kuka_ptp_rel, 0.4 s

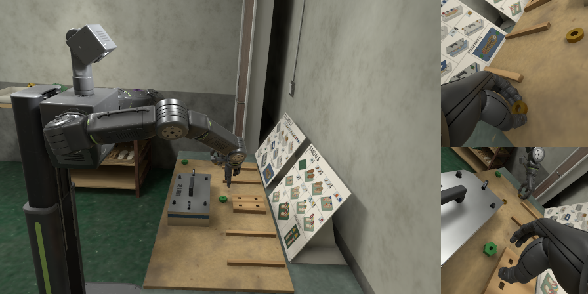R joints 106 2 -140 64 -3 40 101, 570 48 129, 0 0 -100, 0 100 0, 44, tips 13 11 104, 20 68 105, 6 68 105, -8 34 55, -18 33 50. L joints 68 71 -95 70 124 -35 -52, 530 463 25, 0 0 -100, -87 50 0, 20, tips 12 -22 104, 20 -55 105, 6 -55 106, -9 -34 55, -18 -33 50. Torso joints 742. Base. Camera 486 -1097 714, 4 93 -36, 100 -2 6

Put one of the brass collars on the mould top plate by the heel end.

R: PTP_REL {A1 0.08, A2 0.11, A3 0.01, A4 0.21, A5 0.00, A6 -0.10, A7 -0.03}
R: GRIP(44.3)
L: PTP_REL {A1 3.37, A2 2.76, A3 -1.59, A4 6.63, A5 -5.78, A6 0.46, A7 7.31}
L: GRIP(3.6)
L: SET_thumb({thumb_x 0.0, thumb_y -6.2, thumb_z -2.5})
L: SET_index({index_x -0.9, index_y 3.1, index_z -1.1})
L: SET_middle({middle_x -0.5, middle_y 3.4, middle_z -1.5})
L: SET_ring({ring_x 0.1, ring_y 0.0, ring_z -3.5})
L: SET_little({little_x 1.3, little_y 0.0, little_z -3.4})
